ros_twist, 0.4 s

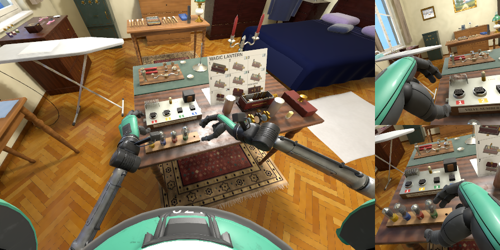R 403 -65 206, 1 74 -67, 100 -2 -1, 52, tips 15 13 124, 24 80 125, 6 80 125, -10 40 66, -21 39 60. L 452 182 200, 67 -15 -73, -69 -50 -53, 52, tips 15 -13 125, 24 -80 126, 6 -80 125, -10 -40 66, -21 -40 59. Base. Head 0 50. Camera 87 0 640, 63 0 -78, 0 -100 0

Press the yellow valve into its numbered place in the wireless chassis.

right_twist: {linear: {x: 0.000, y: 0.000, z: 0.000}, angular: {x: 0.00, y: 0.00, z: 0.00}}
right_gripper: {position: 0.052}
right_thumb: {thumb_x: 0.000, thumb_y: 0.000, thumb_z: 0.000}
right_index: {index_x: 0.000, index_y: 0.000, index_z: 0.000}
right_middle: {middle_x: 0.000, middle_y: 0.000, middle_z: 0.000}
right_ring: {ring_x: 0.000, ring_y: 0.000, ring_z: 0.000}
right_little: {little_x: 0.000, little_y: 0.000, little_z: 0.000}
left_twist: {linear: {x: -0.010, y: 0.025, z: -0.069}, angular: {x: -1.03, y: 0.33, z: 0.63}}
left_gripper: {position: 0.052}
left_thumb: {thumb_x: 0.000, thumb_y: 0.000, thumb_z: 0.000}
left_index: {index_x: 0.000, index_y: 0.000, index_z: 0.000}
left_middle: {middle_x: 0.000, middle_y: 0.000, middle_z: 0.000}
left_ring: {ring_x: 0.000, ring_y: 0.000, ring_z: 0.000}
left_little: {little_x: 0.000, little_y: 0.000, little_z: 0.000}
cmd_vel: {linear: {x: 0.000, y: 0.000}, angular: {z: 0.000}}
head: {pan: 0.00, tilt: 0.00}
